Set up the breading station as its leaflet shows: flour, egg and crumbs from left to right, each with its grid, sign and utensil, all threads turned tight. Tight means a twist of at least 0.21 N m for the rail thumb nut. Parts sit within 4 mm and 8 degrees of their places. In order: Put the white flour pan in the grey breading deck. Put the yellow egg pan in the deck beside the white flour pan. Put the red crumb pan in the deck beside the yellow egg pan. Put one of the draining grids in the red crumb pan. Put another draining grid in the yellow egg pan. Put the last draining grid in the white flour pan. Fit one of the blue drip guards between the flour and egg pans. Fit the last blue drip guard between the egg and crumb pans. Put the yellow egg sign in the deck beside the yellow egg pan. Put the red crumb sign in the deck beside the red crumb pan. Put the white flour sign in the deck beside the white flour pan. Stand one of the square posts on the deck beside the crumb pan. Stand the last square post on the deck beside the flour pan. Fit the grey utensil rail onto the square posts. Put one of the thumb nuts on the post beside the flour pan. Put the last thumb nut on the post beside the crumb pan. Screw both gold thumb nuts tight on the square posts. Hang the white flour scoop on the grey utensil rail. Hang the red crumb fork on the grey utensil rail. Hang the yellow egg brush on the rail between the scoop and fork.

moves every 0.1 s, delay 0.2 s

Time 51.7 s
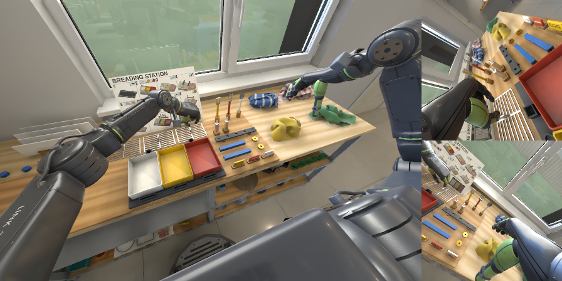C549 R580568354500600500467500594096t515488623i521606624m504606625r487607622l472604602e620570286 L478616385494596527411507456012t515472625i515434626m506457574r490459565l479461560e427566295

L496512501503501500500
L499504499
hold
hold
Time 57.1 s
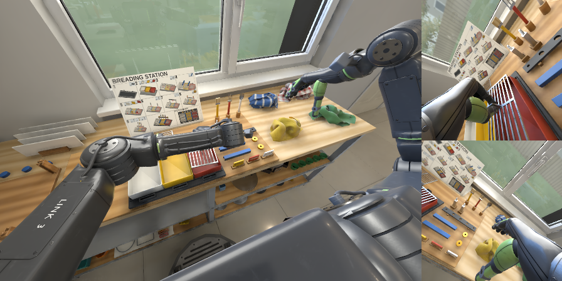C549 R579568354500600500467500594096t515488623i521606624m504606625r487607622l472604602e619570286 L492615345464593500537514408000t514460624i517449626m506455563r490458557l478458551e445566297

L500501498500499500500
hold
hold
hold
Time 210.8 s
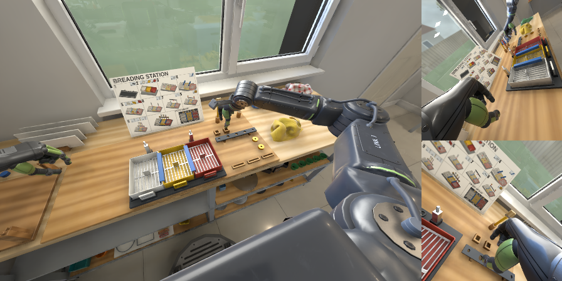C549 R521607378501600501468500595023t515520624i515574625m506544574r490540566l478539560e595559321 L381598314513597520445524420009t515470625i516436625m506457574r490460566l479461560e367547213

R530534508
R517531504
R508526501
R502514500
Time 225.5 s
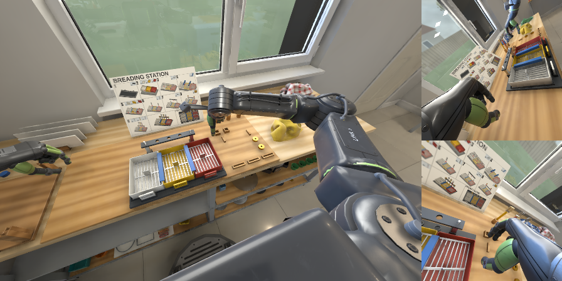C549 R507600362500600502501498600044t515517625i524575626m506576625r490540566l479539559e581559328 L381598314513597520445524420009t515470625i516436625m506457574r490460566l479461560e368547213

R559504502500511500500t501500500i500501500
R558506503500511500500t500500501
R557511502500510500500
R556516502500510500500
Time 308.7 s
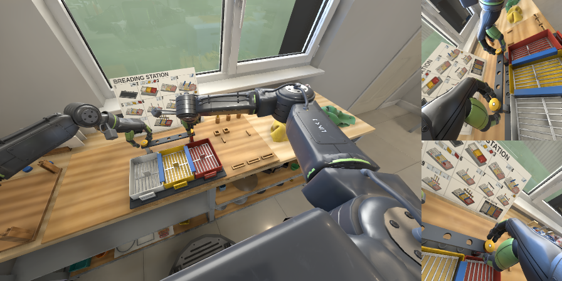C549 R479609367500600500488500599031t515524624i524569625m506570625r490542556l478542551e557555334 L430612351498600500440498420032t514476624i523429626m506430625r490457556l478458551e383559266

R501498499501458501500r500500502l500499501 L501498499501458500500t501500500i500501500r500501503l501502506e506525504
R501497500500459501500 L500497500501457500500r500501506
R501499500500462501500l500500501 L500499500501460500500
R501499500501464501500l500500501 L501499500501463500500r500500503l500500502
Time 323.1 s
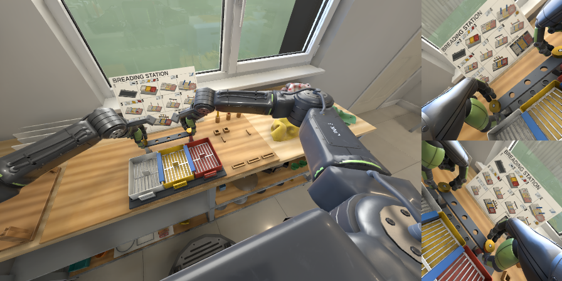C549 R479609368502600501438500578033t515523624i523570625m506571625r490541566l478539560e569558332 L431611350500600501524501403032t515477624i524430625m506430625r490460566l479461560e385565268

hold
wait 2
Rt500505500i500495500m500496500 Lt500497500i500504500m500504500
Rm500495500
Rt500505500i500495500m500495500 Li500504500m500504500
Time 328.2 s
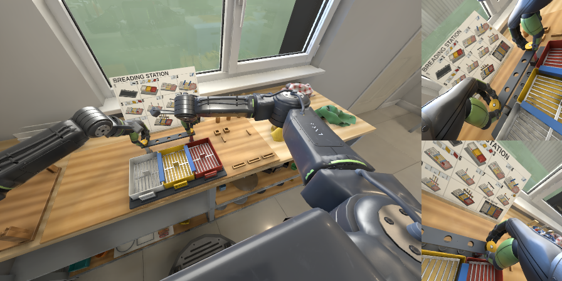C549 R478609368499600501497499600019t513530624i523561624m505566625r490543556l478542551e557559334 L431611350500600500487500401018t518470624i527436625m505438625r490457556l478458551e383564264

hold
hold
R503499500500503500500
R505499501500506500500t511537482
R505499501500506499500
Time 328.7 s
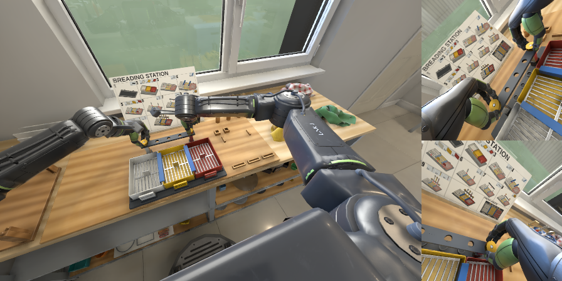C549 R478609367499600501497499600019t513530624i523561624m505566625r490543556l478542551e557559334 L431611350500600500487500401018t517471624i527436625m505438625r490457556l478458551e383564264

Lt491466484i494521491m500517492
hold
R505499500500502500500
hold
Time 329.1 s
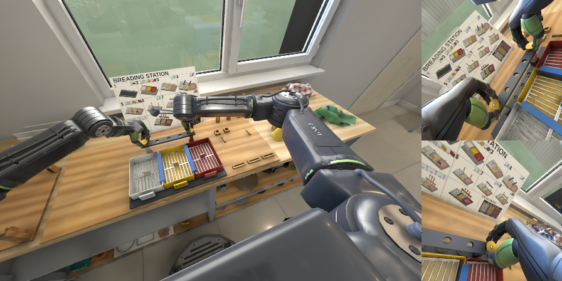C549 R478609368500600501501499600019t514530624i523561624m505566625r490543556l478542551e556560334 L431611350500600500487500401019t516471624i526436625m505438625r490457556l478458551e383564264

R502499499500500500500
hold
hold
hold
hold
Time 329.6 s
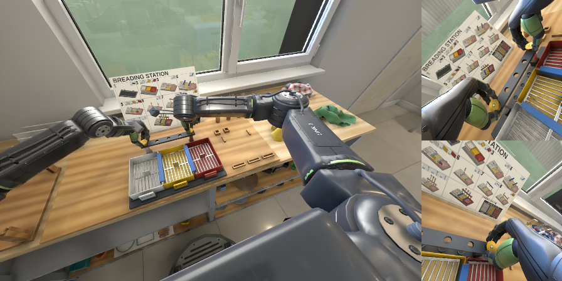C549 R478609367499600501500499600019t514530624i523561624m505567625r490543556l478542551e556560334 L431611350500600500487500401019t516471624i525436625m504438625r490457556l478458551e383564264

R501499499500500500500
hold
Rt512536482m500478490
hold
R501499499500500500500 Li495522490
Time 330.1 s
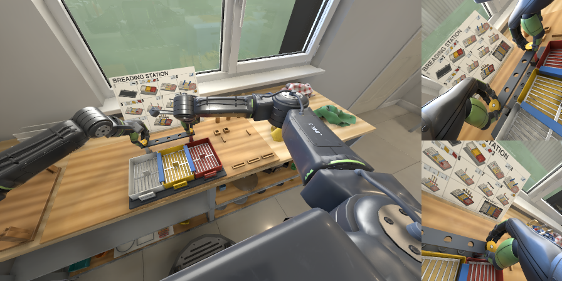C549 R478609367499600501499499600019t514530624i523561624m505566625r490543556l478542551e556560334 L431611350500600500487500401019t515471624i525436625m504438625r490457556l478458551e382564264

hold
hold
hold
Rt507528489i498489496m498483493 Lt497474490i497517494m501514494
Rt502510497i499496499m499494498 Lt497491497i499506498m501505498
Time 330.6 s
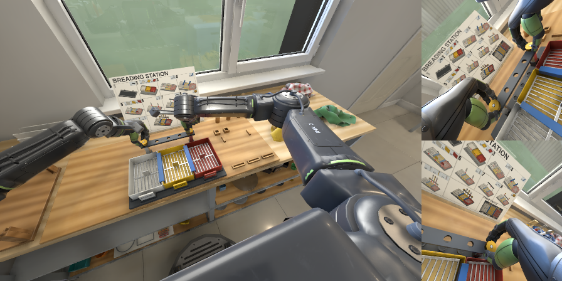C549 R478609367499600501498499600019t517530624i524561625m508566625r490543556l478542551e556560334 L431611350500600500487500401019t515471624i524436625m504438625r490457556l478458551e382564264

R500499499t500499500i500501500m500501500 L500499499t500501500i500499500m500499500
Rt501497500i500503500m501503500 Lt499503500i500497500m500497500
Rt501496500i500505500m501505500 Lt499504500i500495500m500495500
Rt500494500i500507500m500505500r500498504l500498504 Lt499505500i500494500m501494500r500502503l501502502
Rt499496500m499502500r500499503l500499503 Lt499503500m502495500r500503504l500501503
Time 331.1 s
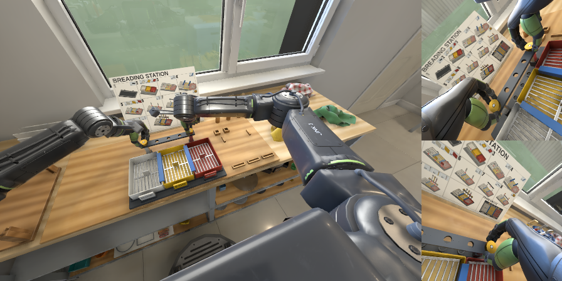C549 R478609368499600501499499600025t516527624i524564625m508569625r490543556l478542551e555560334 L431611350500600500486500401025t516474624i524433625m504435625r490457556l478458551e382564264

Rt499498500m499499500r500498506l501498506 Lt500501500i500499500r500501504l500502506
Rt499500500m499498500r500499504l501499504 Lm501500500r500501507
Rr500500504l501499504 Ll500500502
Rr500500502 Ll501500502
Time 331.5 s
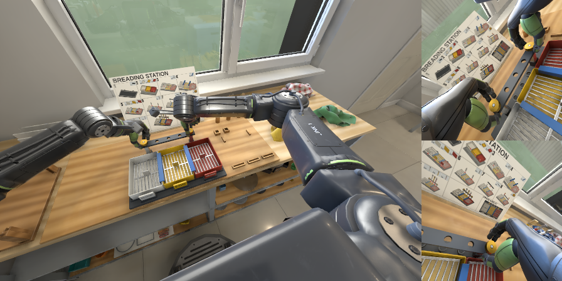C549 R478609368499600501499499600034t516523624i524570625m507572625r490541561l478539556e555560334 L431611350500600500486500401034t515478624i524429625m506429625r490459560l478460556e382564264

Rr500500502l500500502
Lr500500501l500500502
Rt500496500i500505500m500505500r500500502 Ll500500501
R503499500500502500500r500499501
R505499501500504500500r500499501
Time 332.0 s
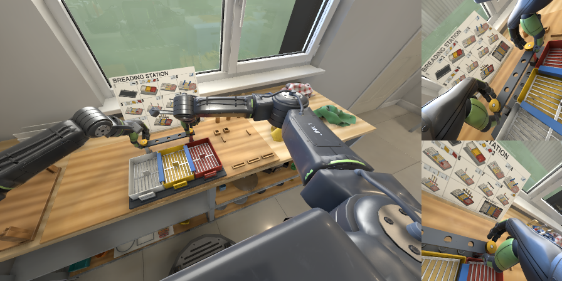C549 R478609368499600501499499600033t515523624i524571625m507571625r490541565l479539560e555560334 L431611350500600500486500401033t515477624i524429625m506430625r490460566l478460559e382564264

hold
R502499499500501500500
R501499499
hold
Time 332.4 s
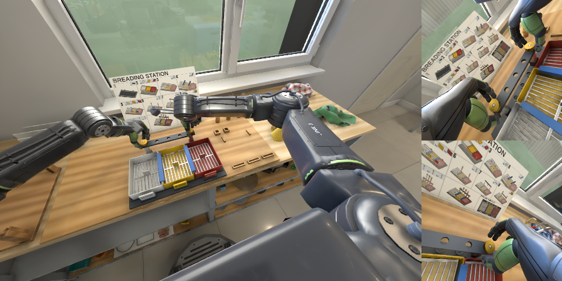C549 R479609368499600501503499600042t515519624i524575625m507576625r490540566l479539560e555560334 L431611350500600500486500401033t515477624i524429625m506430625r490460566l479461559e382564264

hold
R500497499
R500488499
R501478499
R501473499
R501473499
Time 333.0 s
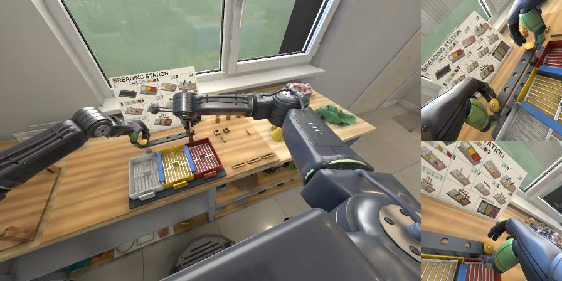C549 R479606368500600501503499600042t515519624i524575625m507576625r490540566l479539560e555559334 L431611350500600500486500401033t515477624i524429625m506430625r490460566l479461559e382564264

R500483499
R500494500
hold
R501499499
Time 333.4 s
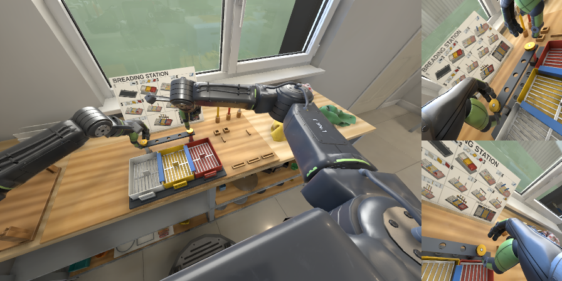C549 R479598368499600501503499600042t515519624i524575625m507576625r490540566l479539560e555555335 L431611350500600500486500401033t515477624i524429625m506430625r490460566l479461559e382564264

Ri500500501
Rt500496501i499505502m499495498
Rt500487502i497514502m498480487
Rt500477501i495523500m499473471
Rt500475498i493523497m501476457
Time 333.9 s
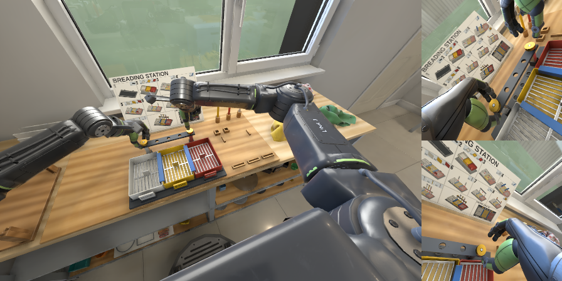C549 R479598368499600501503499600045t515516625i523579627m506572623r490540566l479539560e555555335 L431611350500600500486500401033t515477624i524429625m506430625r490460566l479461559e382564264

Rt500483497m501488469
Ri497506498m501497486
Rm500499494
Rm500501495
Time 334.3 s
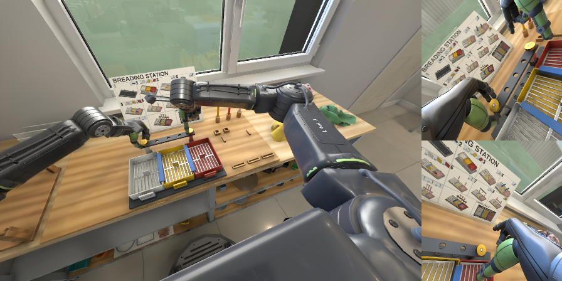C549 R479598368499600501503499600070t515489624i516604624m506543580r490540566l479539560e555555335 L431611350500600500486500401033t515477624i524429625m506430625r490460566l479461559e382564264

Rt500505501i499495501 Lt500504500i500496500m500495500
Rt500511501i499488501
Rt500515501i500488501
Rt500513500i500491499
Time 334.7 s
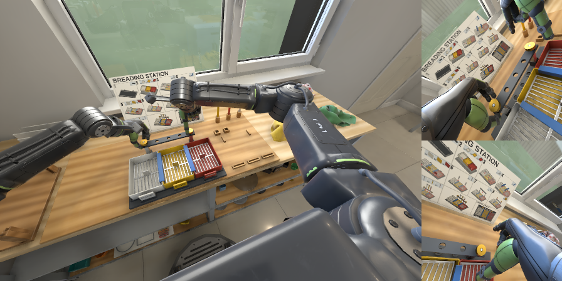C549 R479598368499600501503499600066t515491624i515601625m506544574r490540566l479539560e555555335 L431611350500600500486500401037t515479624i524427625m506427625r490460566l479461559e382564264

Rt500512500i500490500
Rt500513500i500488500
Rt500513500i500488500
Rt500510500i500489500
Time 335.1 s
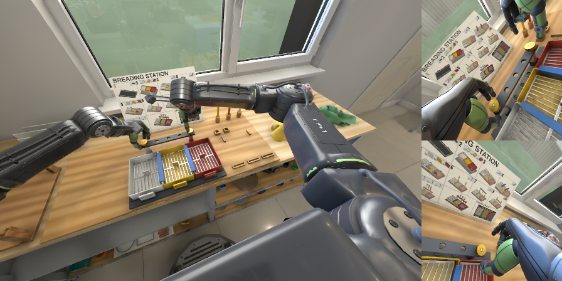C549 R479598368499600501503499600041t515509624i515586626m506544574r490540566l479539560e555555335 L431611350500600500486500401041t515481624i524425625m506425625r490460566l479461559e382564264

Rt500509500i500488500
Rt500508500i500494500
Rt500502500i500495500
Ri500498500
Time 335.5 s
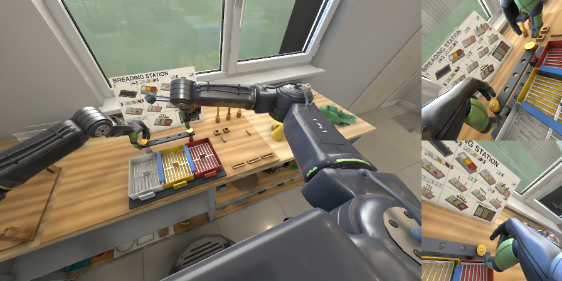C549 R479598368499600501503499600020t515522625i515570626m506544574r490540566l479539560e555555335 L431611350500600500486500401041t515481624i524425625m506425625r490460566l479461559e382564264

Rt501505499i501492499m500500499r500500499l500500499
Rt500503500i500499500m500500501r499500500l501500500
Rt500506499i500494499m500499500r500500499l500500499
Rt500499500i499502500m500500501r500500501l500500501 L500498499
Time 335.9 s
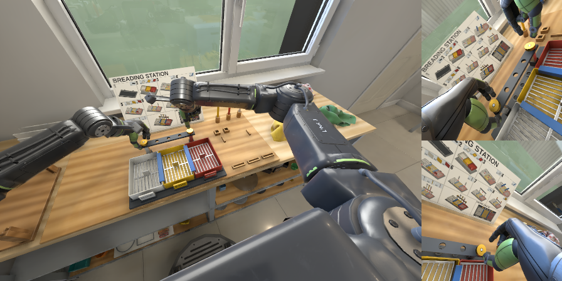C549 R479598368499600501503499600013t515526624i516565625m506544573r490540566l478539559e555555335 L431611350500600500486500401041t515481624i524425625m506425625r490460566l479461559e382564264

hold
hold
L501497499
Ri500501500l500500499 L500485498501501500500
L497473495502503500500
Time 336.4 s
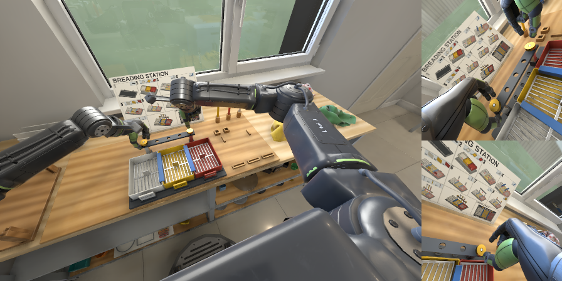C549 R479598368499600501503499600014t515526624i515566625m506544575r490540566l478539560e555555335 L431611350500600500486500401041t515481624i524425625m506425625r490460566l479461559e382564264

L485469486503506499500
L472472476504509498500
L462480468505511498500
L457488464506512498500
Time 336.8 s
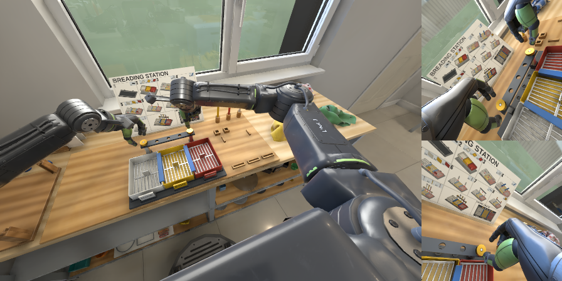C549 R479598368499600501503499600014t515526624i515567625m506544575r490540566l478539559e555555334 L428602348501600503481503402041t515481624i524425625m506425625r490460566l479461559e379561259

L455494463505512497500
L455497463505512497500e488496446
L456499464505512498500
L457499465506512498500
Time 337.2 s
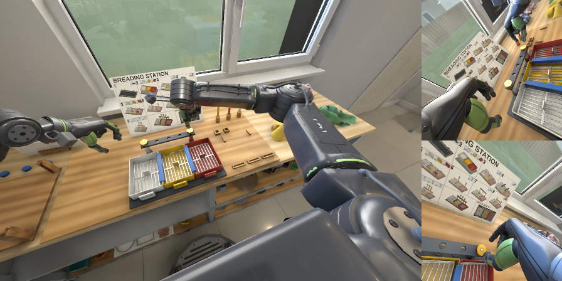C549 R479598368499600501503499600014t515526624i515567625m506544575r490540566l478539559e556555335 L410596334505599511465512407041t515481624i524425625m506425625r490460566l479461559e370560237

L462500468505511498500
L467500472504509498500
L475502479503507499500
L482504485503506499500
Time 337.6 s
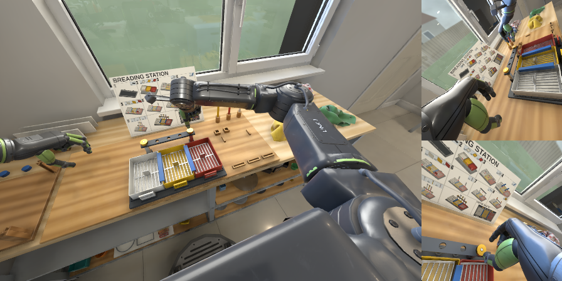C549 R479598368500600501503499600014t515526624i515567625m506544575r490540566l478539559e556555335 L390596320511598517451520415041t515481624i524425625m506425625r490460566l479461559e368558217

L491502492
L498500497
hold
hold
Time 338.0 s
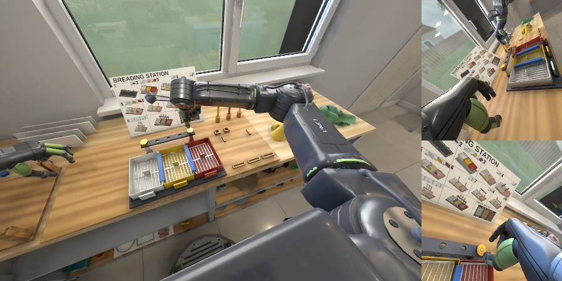C549 R479598368500600501503499600014t515526624i515567625m506544575r490540566l478539559e556555335 L382597313514597520445525420041t515481624i524425625m506425625r490460566l479461559e368558212

hold
R502497500
R506487504500499500500
R512477509500498500500e510486500
R523476519500497500500e520486498
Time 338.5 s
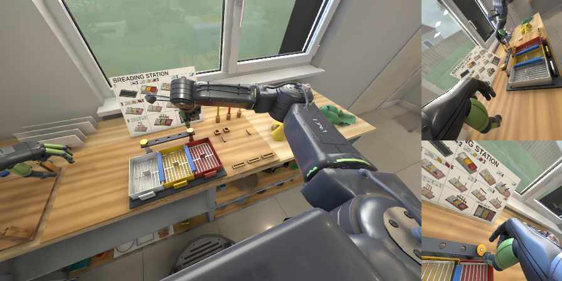C549 R479597368500600501503499600014t515526624i515567625m506544575r490540566l478539559e556555335 L382598313514597520445524420041t515481624i524425625m506425625r490460566l479461559e368558211

R534481527500496500500e530493496
R541487533500495500500e534497494
R543492536500495501500e532497493
R544496537500495501500
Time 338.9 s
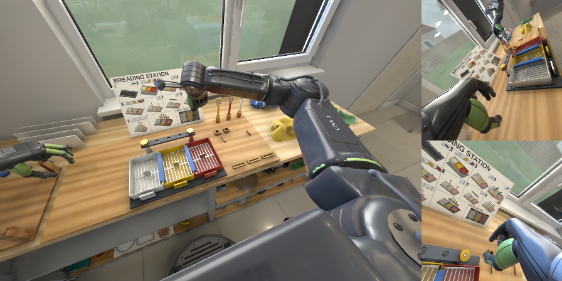C549 R488589376500600500498500600014t515526624i515567625m506544575r490540566l478539559e564550334 L382598313514597520445524420041t515481624i524425625m506425625r490460566l479461559e368558212

R544497536500495500500
R544499536500496500500
R544499536501496500500
R545500536501495500500
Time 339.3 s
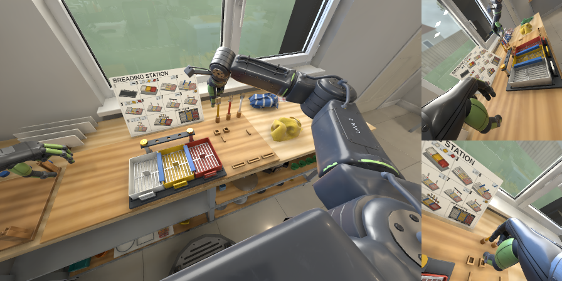C549 R507587391500600499490500600014t515526624i515567625m506544575r490540566l478539559e577550330 L382597313514597520445524420041t515481624i524425625m506425625r490460566l479461559e368558211

R544499536501495500500
R543499536501496500500e503499499
R542499535501496500500e498498502
R538499531500496500500e493500503
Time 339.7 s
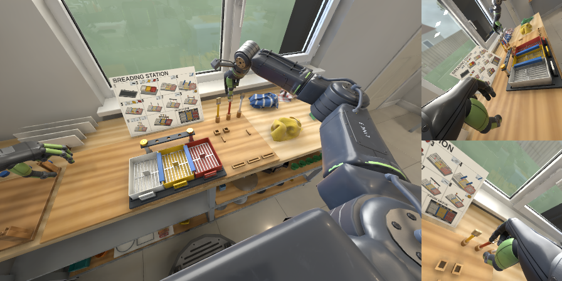C549 R526587407500600499483500599014t515526624i515567625m506544575r490540566l478539559e583551328 L381597313514597520445524420041t515481624i524425625m506425625r490460566l479461559e368558211

R533500526500496500500e488501506
R525501520501497500500e488500506
R519504515e489501505
R510503507e493501504
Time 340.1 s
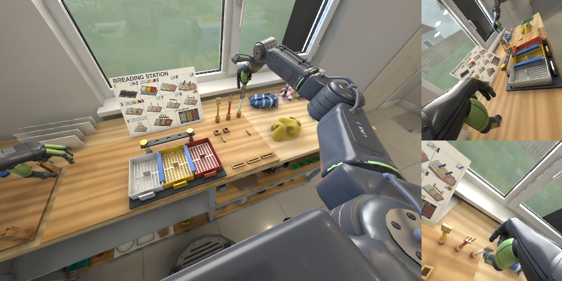C549 R543588420499600499477501597014t515526624i515567625m506544575r490540566l478539559e580551329 L381598313514597520445524420041t515481624i524425625m506425625r490460566l479461559e368558211

R504500501e496500501
Re499499500
hold
hold
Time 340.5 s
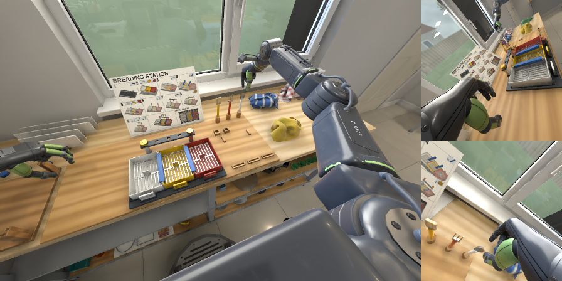C549 R548589425499600499476501597014t515526624i515567625m506544575r490540566l478539559e577551330 L381598313514597520445524420041t515481624i524425625m506425625r490460566l479461559e368558211

hold
R500499499500499500500
hold
hold
hold
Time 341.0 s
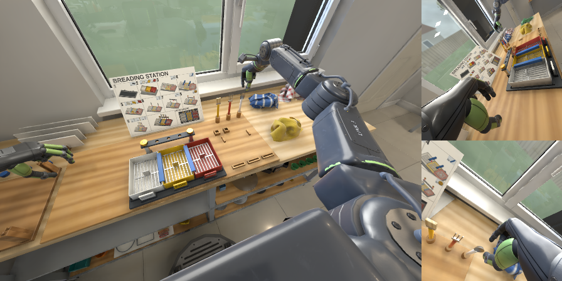C549 R548589425499600499475500597014t515526624i515567625m506544575r490540566l478539559e577551330 L381598313514597520445524420041t515481624i524425625m506425625r490460566l479461559e368558211

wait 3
R498501500
R496503500500499499500
R496507500
R498511499500499500500
R500515499
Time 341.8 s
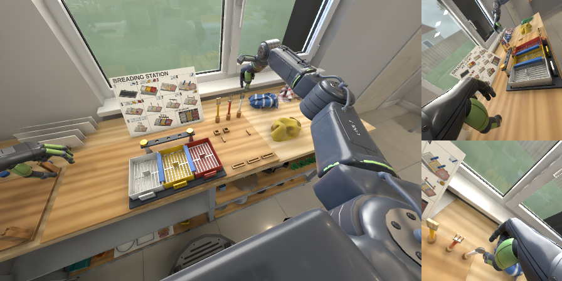C549 R546590425500600499474501597014t515526624i515567625m506544575r490540566l478539559e576551331 L381598313514597520445524420041t515481624i524425625m506425625r490460566l479461559e368558211

R501516498
R501513498
R501510499
R500506499
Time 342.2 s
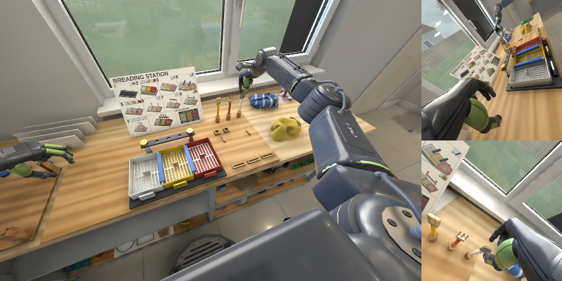C549 R546597425500600499474501596014t515526624i515567625m506544575r490540566l478539559e576555330 L381598313514597520445524420041t515481624i524425625m506425625r490460566l479461559e368558211

R500503499
hold
hold
hold
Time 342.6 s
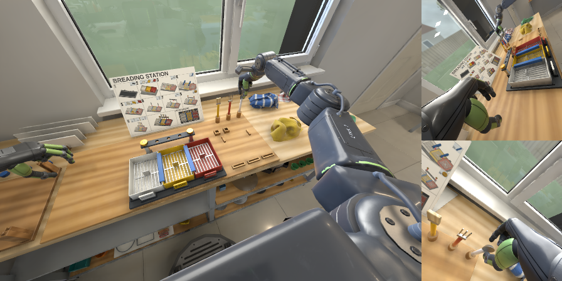C549 R546600425500600499474501596014t515526624i515567625m506544575r490540566l478539559e576556330 L381598313514597520445524420041t515481624i524425625m506425625r490460566l479461559e368558211

Rt500504500i500496500
hold
Rt500504500i500495500
Rt500503500i500495500
Rt500503500i501495500
Rt500503500i501495500
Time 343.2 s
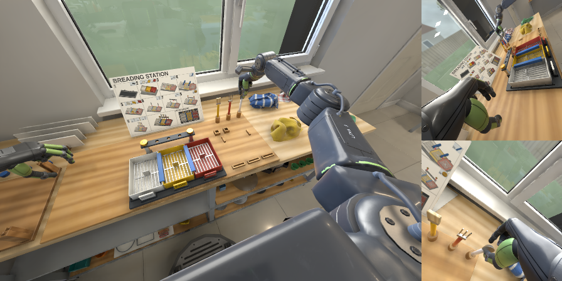C549 R546600425500600499474501596009t515530624i515563625m506544575r490540566l478539559e576556330 L381598313514597520445524420041t515481624i524425625m506425625r490460566l479461559e368558211

Rt500503500i501495500
Rt500504500i500495500
Ri500495500
Rt499500500i500497500
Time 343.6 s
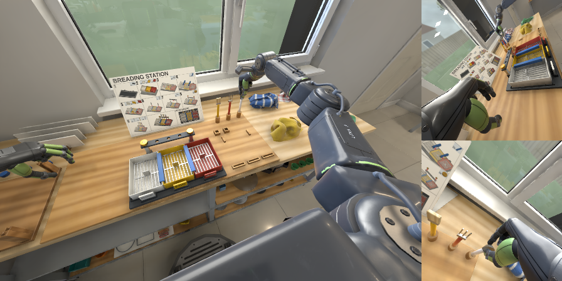C549 R546600425500600499474501596002t515534624i516557626m506544575r490540566l478539559e576556330 L381598313514597520445524420041t515481624i524425625m506425625r490460566l479461559e368558211

Rt500504499i501495498m500500499r500500499
Rt501509497i502491496m500500497r500500497l501500497
R501496498i501493497
R500489498t501510497i501492497m500500497r500500497l501501497
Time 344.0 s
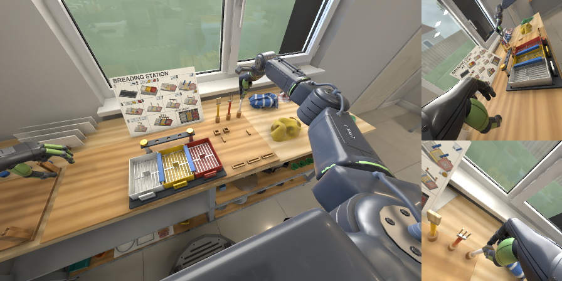C549 R546599425500600499474501596000t515534625i516554626m506544574r490540566l478539559e576556330 L381598313514597520445524420041t515481624i524425625m506425625r490460566l479461559e368558211

R500483499i501491497m500500497r500500497l501501497
R500480499m500500497r500500497
R500474498m500500497r500500497l500500498
R499465497
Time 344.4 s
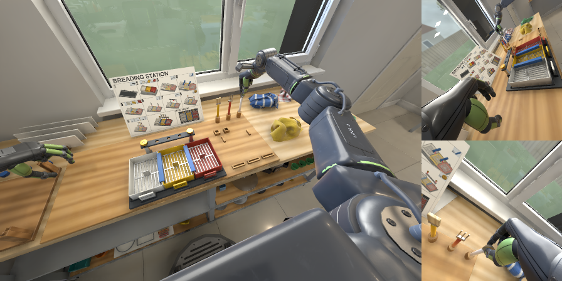C549 R546596425500600499474501596000t515535624i516554625m506544570r490540562l479540555e576555330 L381598313514597520445524420041t515481624i524425625m506425625r490460566l479461559e368558211

R497460487m500500497r500501497l500500498
R494461470e525486490
R488465458m500500497l500501498e532487485
R478473454m500500497r500501498
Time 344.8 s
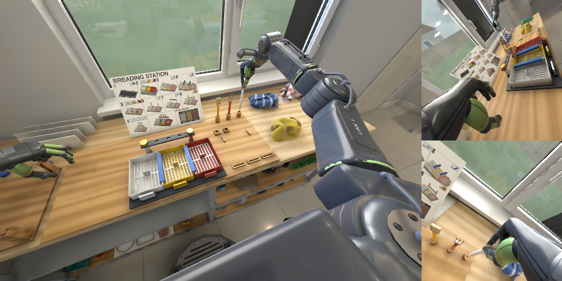C549 R545582423499600499474501596000t515535624i516554626m506544567r490540559l479540553e577549330 L381598313514597520445524420041t515481624i524425625m506425625r490460566l479461559e368558211

R466480456499499500500
R456485461
R450489464m500501499r499502499l500501500
R449493465
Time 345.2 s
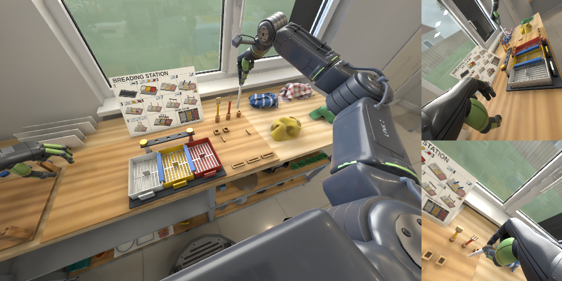C549 R535569405500600500473500596000t515535624i516554626m506544563r490541556l478541551e587544325 L381597313514597520445524420041t515481624i524425625m506425625r490460566l479461559e367558212

R449496464e482492507
R451497463
R451498464
R450499464
